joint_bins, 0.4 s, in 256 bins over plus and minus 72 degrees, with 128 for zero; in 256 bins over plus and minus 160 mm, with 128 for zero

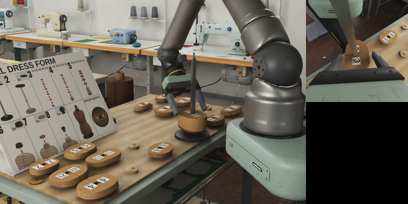R joints 82 44 10 106 -2 75 9, 145 -330 101, -13 69 -71, 99 17 -1, 93. Torso joints 570. Base. Camera 580 881 492, -24 -93 -27, -97 25 -1

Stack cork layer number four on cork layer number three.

120 128 132 120 121 137 126 215 128 128 128 128
